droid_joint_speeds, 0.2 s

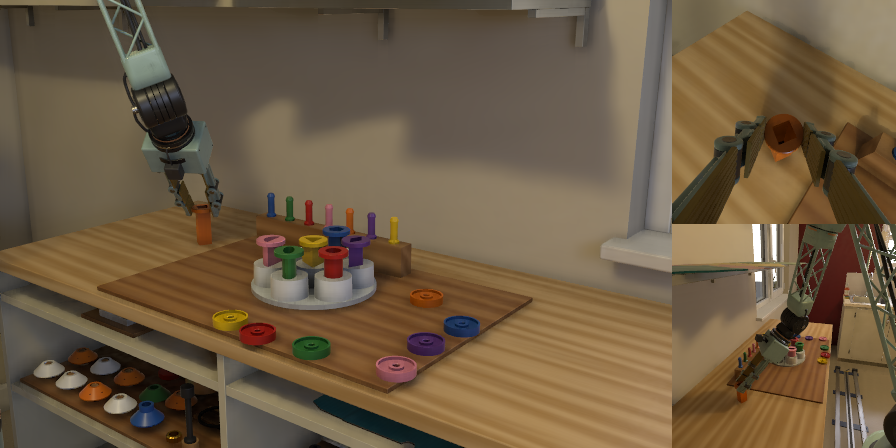R joints 33 21 141 93 35 -150, 608 -142 972, 55 33 -77, 50 -86 0, 49. Torso joints 43. Base. Camera -573 -1493 1423, 75 61 -27, 63 -78 0

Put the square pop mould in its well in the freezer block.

[0.00, -0.06, -0.02, -0.11, 0.00, 0.13, 0.78, 0.000, 0.000, 0.000, 0.00]
